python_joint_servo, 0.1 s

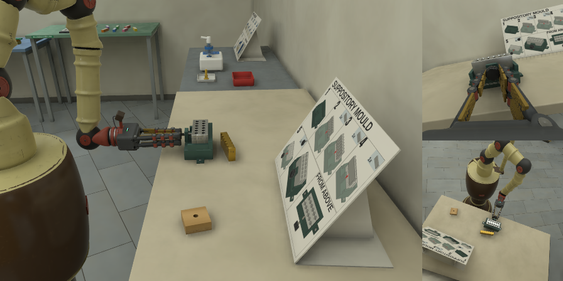R joints -46 30 60 102 -114 95 19, 496 122 933, 95 -33 0, -32 -94 -14, 31. Torso joints 263. Base. Camera 280 -896 1426, 28 85 -45, 94 -33 -2
arm.servo_j([-0.804, 0.519, 1.046, 1.786, -1.996, 1.662, 0.338])
arm.gripper.move(0.031)
torso.move(0.263)
base.move(0.000, 0.000, 0.000)

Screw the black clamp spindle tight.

arm.servo_j([-0.800, 0.461, 1.119, 1.743, -2.003, 1.646, 0.748])
arm.gripper.move(0.020)
